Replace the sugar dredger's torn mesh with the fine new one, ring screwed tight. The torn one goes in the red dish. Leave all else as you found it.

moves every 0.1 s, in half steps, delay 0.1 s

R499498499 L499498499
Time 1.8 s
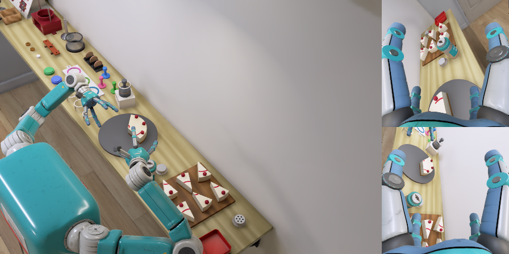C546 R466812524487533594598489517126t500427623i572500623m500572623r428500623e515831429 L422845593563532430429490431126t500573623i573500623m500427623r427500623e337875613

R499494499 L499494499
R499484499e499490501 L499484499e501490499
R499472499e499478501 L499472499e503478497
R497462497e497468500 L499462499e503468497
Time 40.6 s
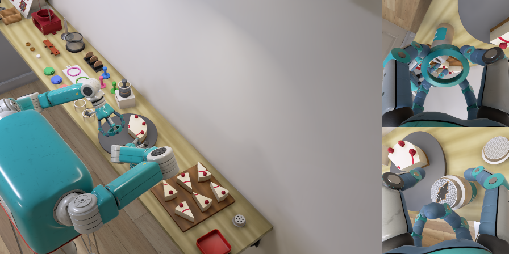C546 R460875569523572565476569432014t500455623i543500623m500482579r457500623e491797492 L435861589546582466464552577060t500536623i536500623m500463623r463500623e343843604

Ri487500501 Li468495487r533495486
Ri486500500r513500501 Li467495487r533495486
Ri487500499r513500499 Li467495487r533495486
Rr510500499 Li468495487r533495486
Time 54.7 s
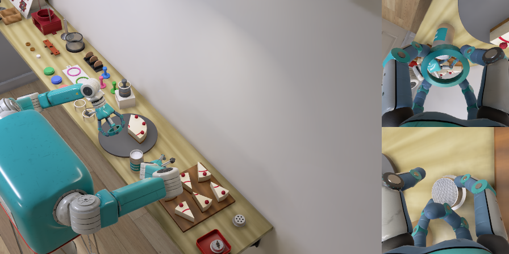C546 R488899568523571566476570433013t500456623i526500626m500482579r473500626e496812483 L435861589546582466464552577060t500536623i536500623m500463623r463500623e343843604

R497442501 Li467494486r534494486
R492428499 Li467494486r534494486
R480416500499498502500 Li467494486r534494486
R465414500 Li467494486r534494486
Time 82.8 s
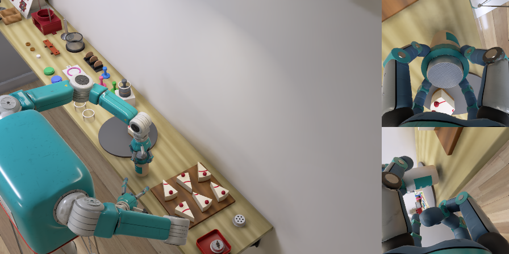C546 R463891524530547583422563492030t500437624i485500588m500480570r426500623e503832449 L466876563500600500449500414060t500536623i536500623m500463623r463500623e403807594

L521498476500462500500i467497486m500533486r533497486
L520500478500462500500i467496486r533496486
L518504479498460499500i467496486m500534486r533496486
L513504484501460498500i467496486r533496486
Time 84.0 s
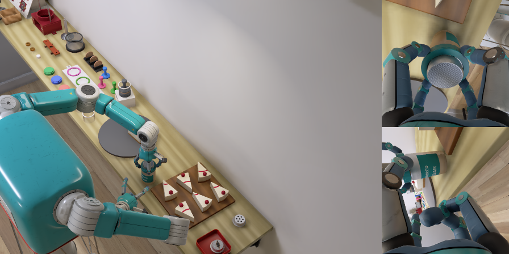C546 R463891524530547583422563492030t500437624i485500588m500480570r426500623e503832449 L474880555500600500511500401060t500536622i536500623m500463623r463500623e410811584

Li467496486r533496486
L498498499t500489498i482498495m500519495r518498495
Lt500499500i499500500m500500501r501500500
Lt500501500i501500500m500499500r499500500
Lt500503500i502500500m500498500r498500500
Lt500504500i503500500m500497499r497500500
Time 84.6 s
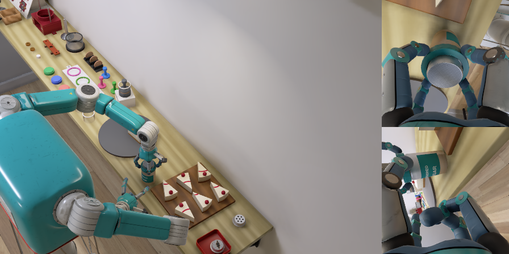C546 R463891524530547583422563492030t500437624i485500588m500480570r426500623e503832449 L474880555500600500511500401063t500537623i538500623m500461624r462500623e410811584

Lt500508500i508500500m500493500r493500500
Lt500515500i515500500m500486500r485500500
hold
hold
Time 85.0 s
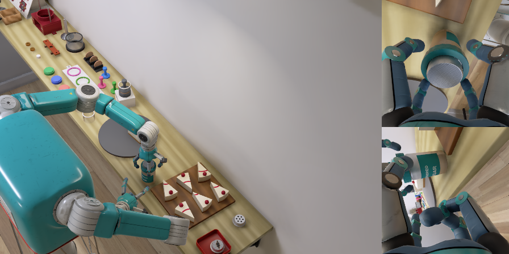C546 R463891524530547583422563492030t500437624i485500588m500480570r426500623e503832449 L474880555500600500511500401085t500550623i549500623m500451624r451500623e410811584

hold
hold
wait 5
L498492499
L498486499
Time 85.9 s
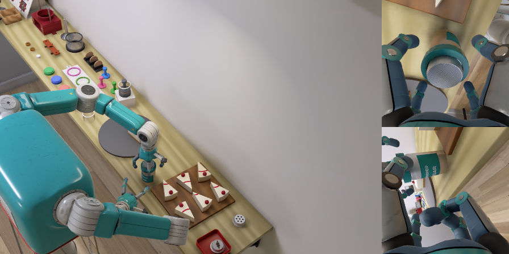C546 R463891524530547583422563492030t500437624i485500588m500480570r426500623e503832449 L474880555500600500511500401095t500554623i554500623m500446623r446500623e410811584

L498472499
L499454497
L493436501497500497500
L483422510493500491500
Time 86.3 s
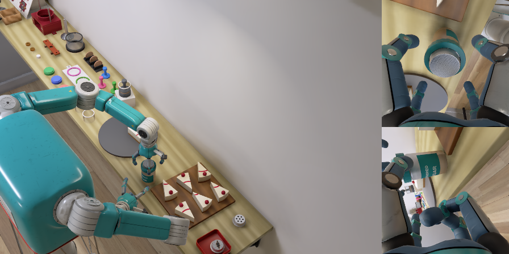C546 R463891524530547583422563492030t500437624i485500588m500480570r426500623e503832449 L474873555500600500511500401095t500554623i554500623m500446623r446500623e410808586

L472424520489500484500
L460438528483500479500e430492577
L455454529482500477500
L460464528483500478500
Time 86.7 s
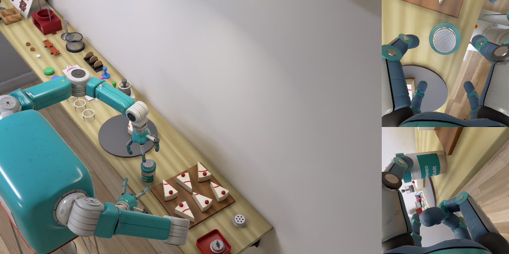C546 R463891524529547583422563492030t500437624i485500588m500480570r426500623e503832449 L468859560513599490511489401095t500554623i554500623m500446623r446500623e400802598

L469472521487500484500
L477480512491500490500
L487488505494500493500
L495494502
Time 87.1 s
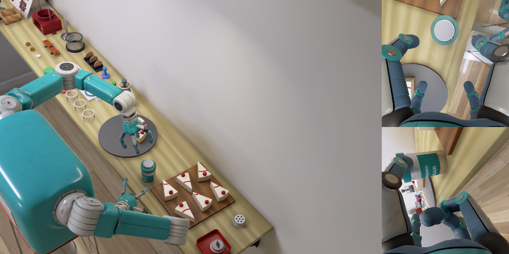C546 R463891524530547583422563492030t500437624i485500588m500480570r426500623e503832449 L462853564524595482509480402095t500554623i554500623m500446623r446500623e387803608

hold
hold
hold
L498498499
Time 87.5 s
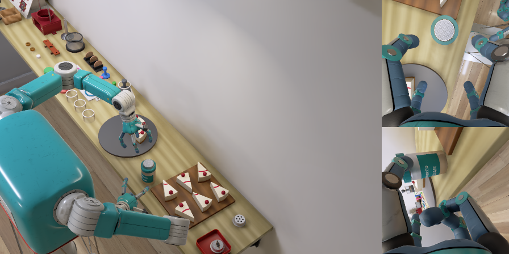C546 R463891524530547583422563492030t500437624i485500588m500480570r426500623e503832449 L462853564525595482509479403095t500554623i554500623m500446623r446500623e386803609

hold
hold
hold
hold
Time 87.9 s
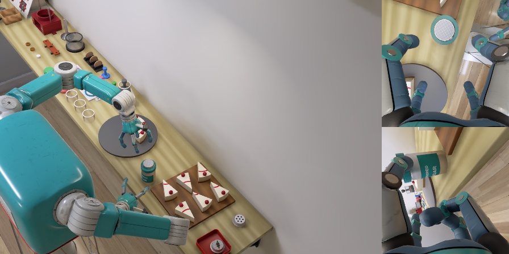C546 R463891524530547583422563492030t500437624i485500588m500480570r426500623e503832449 L462853564525595482509479403095t500554623i554500623m500446623r446500623e386803609

hold
hold
hold
hold
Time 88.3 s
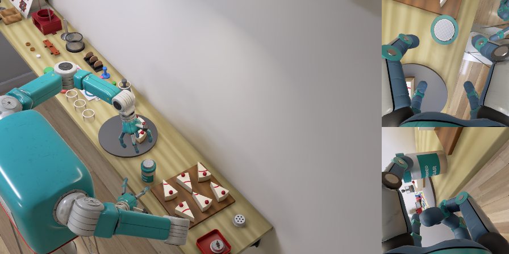C546 R463891524530547583422563492030t500437624i485500588m500480570r426500623e503832449 L462853564525595482509479403095t500554623i554500623m500446623r446500623e386803609

done
